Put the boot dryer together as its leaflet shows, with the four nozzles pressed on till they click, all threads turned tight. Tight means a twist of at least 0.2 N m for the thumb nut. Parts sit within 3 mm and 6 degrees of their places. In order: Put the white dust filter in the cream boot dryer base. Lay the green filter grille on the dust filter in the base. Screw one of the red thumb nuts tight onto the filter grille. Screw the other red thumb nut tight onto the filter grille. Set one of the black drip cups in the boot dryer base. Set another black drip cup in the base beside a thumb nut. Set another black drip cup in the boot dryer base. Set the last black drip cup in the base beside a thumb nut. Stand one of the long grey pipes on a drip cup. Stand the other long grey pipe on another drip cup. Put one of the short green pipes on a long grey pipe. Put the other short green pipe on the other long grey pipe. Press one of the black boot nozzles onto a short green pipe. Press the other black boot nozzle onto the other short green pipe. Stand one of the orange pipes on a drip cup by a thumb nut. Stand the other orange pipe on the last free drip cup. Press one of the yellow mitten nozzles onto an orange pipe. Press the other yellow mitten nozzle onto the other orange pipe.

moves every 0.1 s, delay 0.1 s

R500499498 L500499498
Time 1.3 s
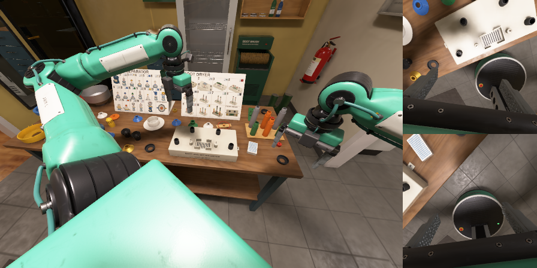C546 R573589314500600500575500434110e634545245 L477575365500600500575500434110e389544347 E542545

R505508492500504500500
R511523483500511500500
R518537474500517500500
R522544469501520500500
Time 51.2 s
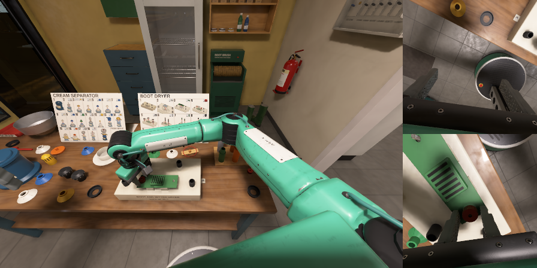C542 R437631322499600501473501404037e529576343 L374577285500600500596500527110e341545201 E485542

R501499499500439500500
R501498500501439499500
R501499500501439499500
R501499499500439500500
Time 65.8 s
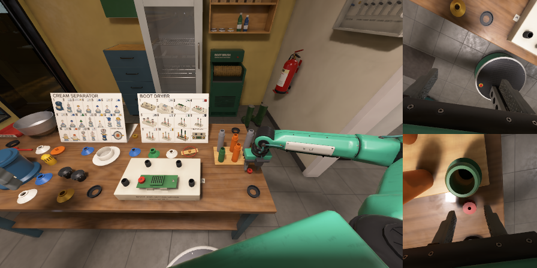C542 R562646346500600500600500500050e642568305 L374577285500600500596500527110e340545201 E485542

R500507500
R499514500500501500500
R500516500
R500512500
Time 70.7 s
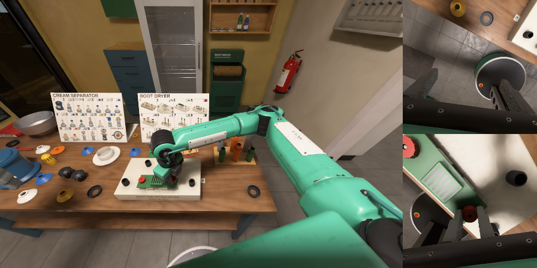C542 R470630321500600500550500586025e559572349 L374577285500600500596500527110e341545201 E485542

R501501500
hold
hold
R501499499500524500500
R501499499500548500500
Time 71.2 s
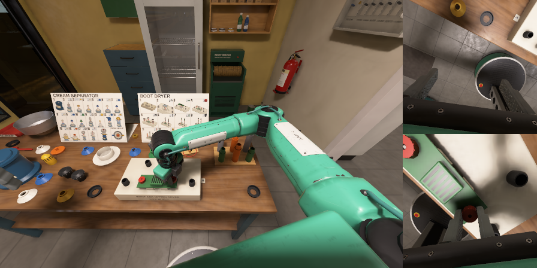C542 R470630322500600500550500586025e559572349 L374577285500600500596500527110e341545201 E485542

R501499499500559500500
R501499499500559500500
R501499499500559500500
R502499499500559501500
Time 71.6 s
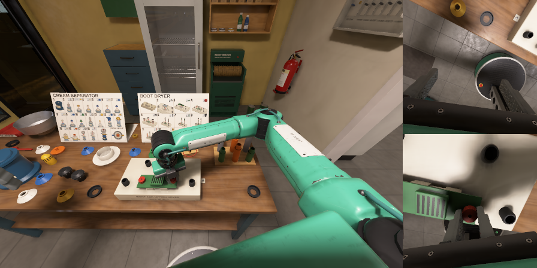C542 R470630321500600500596500529025e559575348 L374576285500600500596500527110e341545201 E485542

R502499499500560501500
R502499499500560500500
R501499499500559500500
R501499499500560500500
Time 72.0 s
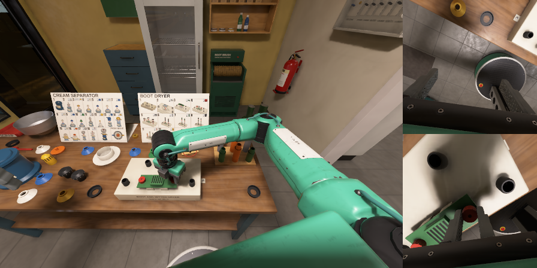C542 R470630321500600500584500446025e559580347 L374577285500600500596500527110e341545201 E485542

R501499499500560501500
R501499499500559501500
R502499499500559500500e499517495
R501499499500560500500e499513496
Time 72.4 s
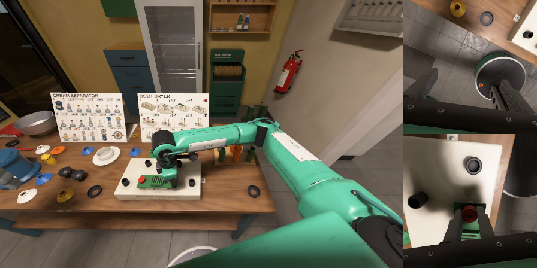C542 R470630321500600500515500401025e559585346 L374577285500600500596500527110e341545201 E485542

R501499499500560500500e499500500
R501499499500560500500
R501499499500560500500e500504499
R501499499500559500500e500497501
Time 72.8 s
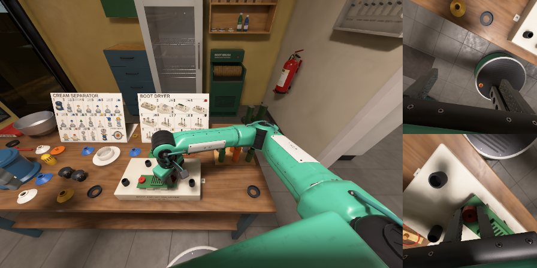C542 R470630321500600500435500424025e559587345 L374577285500600500596500527110e341545201 E485542

R501499499500560500500e499497501
R501499499500560500500
R501499499500559500500e500500500
R501499499500559500500e499496501
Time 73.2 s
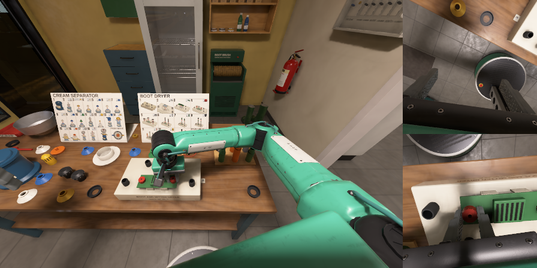C542 R470630321500600500400500500025e559588345 L374577285500600500596500527110e341545201 E485542

R501499499500559500500
R501499499500556500500
R501499499500537500500
hold
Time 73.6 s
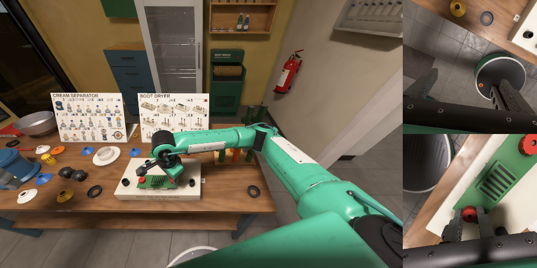C542 R470630321500600500433500574025e559590345 L374577285500600500596500527110e341545201 E485542

hold
hold
R502499499500476500511
R502498499500451500500
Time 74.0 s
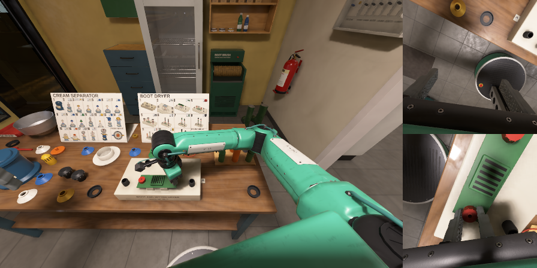C542 R470630321500600500443500582025e559591344 L374577285500600500596500527110e341545201 E485542

R502498499500440500500
R501499499500439501500
R501499499500439501500
R501499500500439500500e499484504
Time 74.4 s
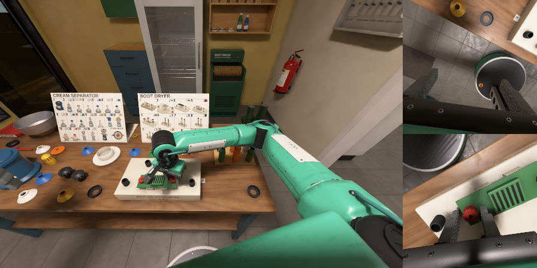C542 R470630321500600500402500519036e559585346 L374577285500600500596500527110e341545201 E485542

R501499500501439500500
R501499499501439500500
R502499499500438500500
R501499499500439500500
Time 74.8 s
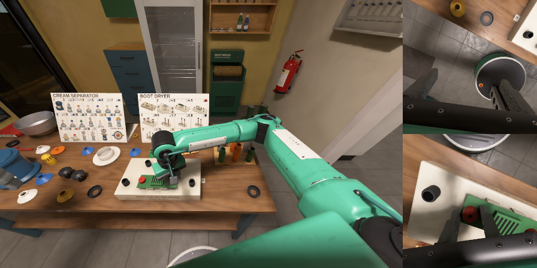C542 R470630321500600501423501436036e559579348 L374577285500600500596500527110e341545201 E485542

R501499500500439500500
R501499499500438500500
R501499499500438500500
R501499499500439500500
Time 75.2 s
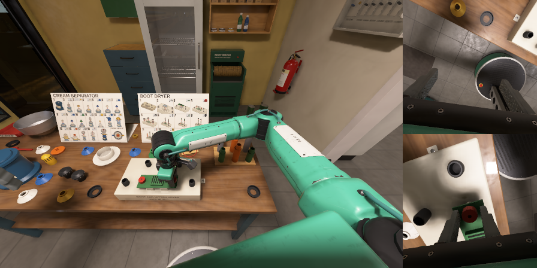C542 R470630321500600500500500400036e559575348 L374577285500600500596500527110e341545201 E485542

R501499500500439500500
R501499500500438500500
R501499499500438500500
R501499499500439500500
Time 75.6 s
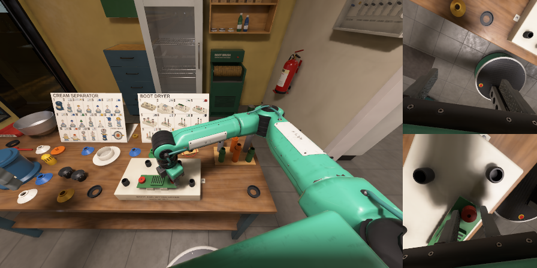C542 R470630321500600500577500436036e559571349 L374577285500600500596500527110e341545201 E485542

R501499499500439500500
R501499499500439500500
R501499500500439500500
R501499500500439500500
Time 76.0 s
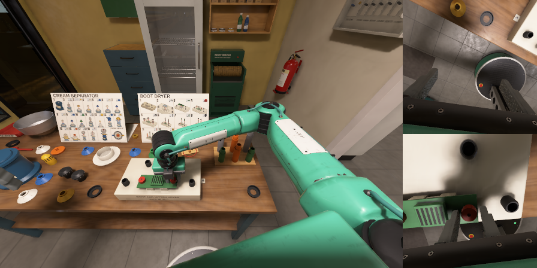C542 R470630321500600500598500519036e559568349 L374577285500600500596500527110e341545201 E485542

R501499499500438500500
R501500499501438500500
R501500499501439500500
R501499500500443499500e498491501
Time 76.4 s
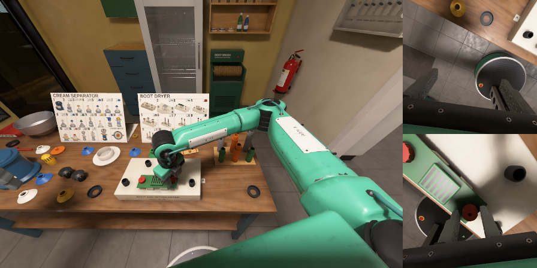C542 R470630321500600500548500588036e559566350 L374577285500600500596500527110e341545201 E485542

R501498500500463499500
R501499499500486500500
hold
hold
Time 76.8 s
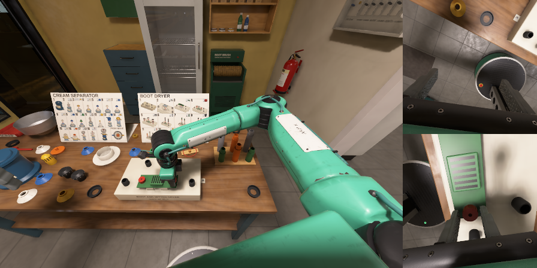C542 R470630321500600500495500600036e558563350 L374577285500600500596500527110e341545201 E485542

R501499500
hold
R501499500500513500478
R501499499500536500500
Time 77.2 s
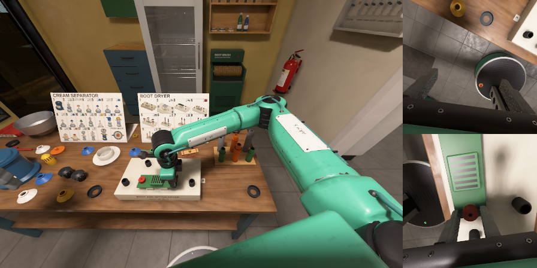C542 R470630321500600500497500600036e558563350 L374577285500600500596500527110e341545201 E485542

R501499499500554500500
R501499499500561500500
R501499499500561500500
R501499499500561500500
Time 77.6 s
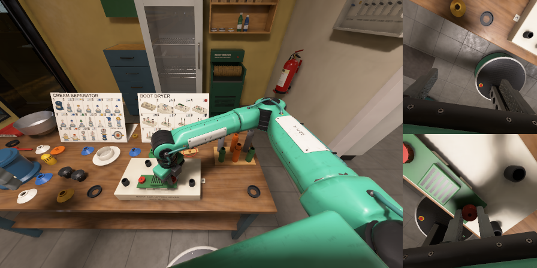C542 R470630321500600500566500575025e559565350 L374577285500600500596500527110e341545201 E485542

R501499499500561500500
R501499500500561500500
R502499500500561500500
R502499500500562500500
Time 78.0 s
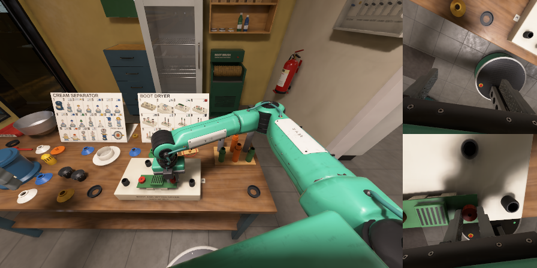C542 R470630321500600500600500498025e559568349 L374577285500600500596500527110e341545201 E485542

R502499500500562500500
R502499500500561500500
R503499499500560500500
R503499499500561500500
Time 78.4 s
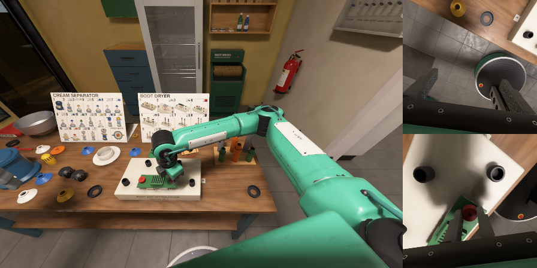C542 R470630321500600500561500421025e559572349 L374577285500600500596500527110e341545201 E485542

R503499499500561500500
R503499499500561500500e500506499
R503499499500561500500
R503499498500561500500
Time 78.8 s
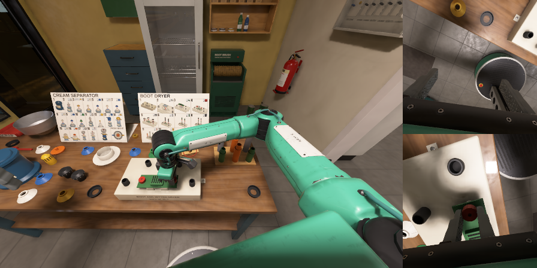C542 R470630321499600500478500402025e560575348 L374577285500600500596500527110e341545201 E485542

R503499498499561500500
R503499498499561500500
R503499498499561500500
R503499498499561500500
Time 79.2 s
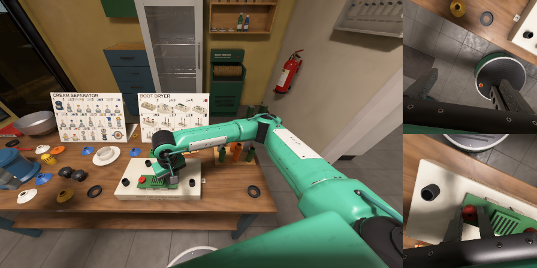C542 R470630322500600501411500455025e560580347 L374577285500600500596500527110e341545201 E485542

R503499497499560500500
R503499497499561500500
R502499497499561500500
R502499497499561500500
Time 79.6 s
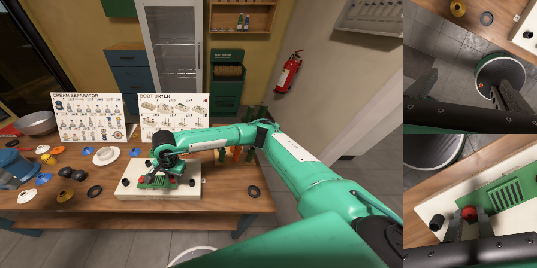C542 R470630321500600500408500540025e560585346 L374577285500600500596500527110e341545201 E485542

R502499498500548500500
R502499498500525500500
hold
hold
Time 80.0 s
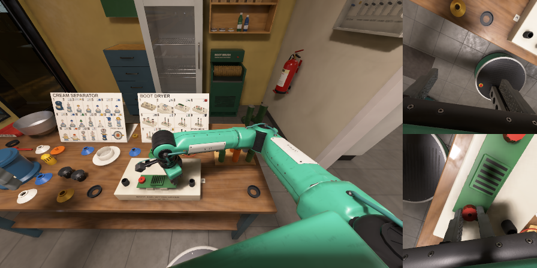C542 R470630321500600500442500581025e559590345 L374577285500600500596500527110e341545201 E485542

R501499499500500500500
hold
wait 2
R501499498500475500511
R501499498500450500500
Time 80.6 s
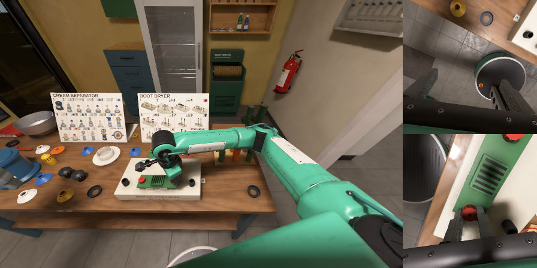C542 R470630322500600500440500580025e559590345 L374577285500600500596500527110e341545201 E485542

R501499498500439500500
R501499499500439500500
R501499500500440500500
R501499500500439500500
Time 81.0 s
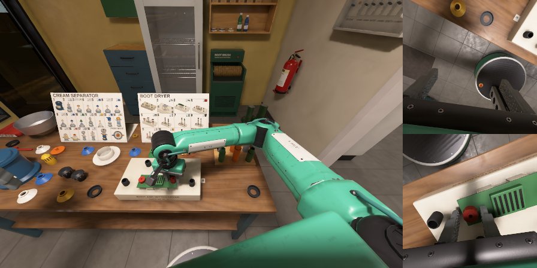C542 R470630321500600500400500507036e559585346 L374577285500600500596500527110e341545201 E485542

R501499500500439500500
R501499499500439500500
R501499499500439500500
R501499499500439500500
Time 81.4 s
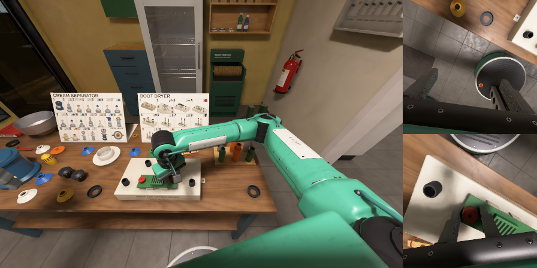C542 R470630321500600500431500428036e559579348 L374577285500600500596500527110e341545201 E485542

R501499500500439500500
R501499499500439500500
R501499499500439500500
R501499499500439500500
